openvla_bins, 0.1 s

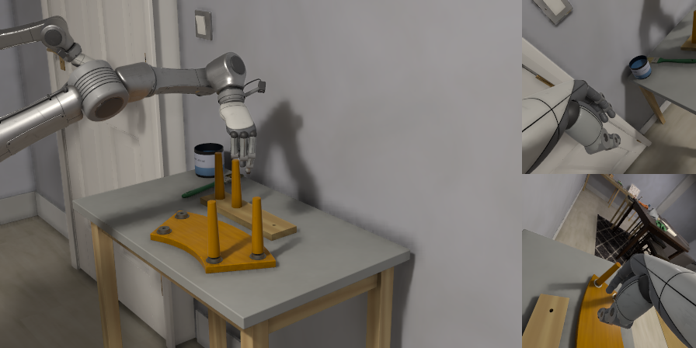R -36 -23 1715, 1 94 33, 25 32 -91, 17, tips 15 27 134, 17 74 135, 7 46 80, -11 43 71. L -498 -229 2217, 2 94 34, -93 13 -34, 30, tips 15 -27 135, 25 -73 136, 6 -74 135, -11 -74 131. Base. Camera 745, -2 -94 -34

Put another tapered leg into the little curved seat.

125 124 141 128 115 122 43 128 128 128 128 128 128 128 128 128 128 128 128 128 128 128 128 128 128 73 128 128 128 128 128 128 128 128 128 128 128 128 128 128 128
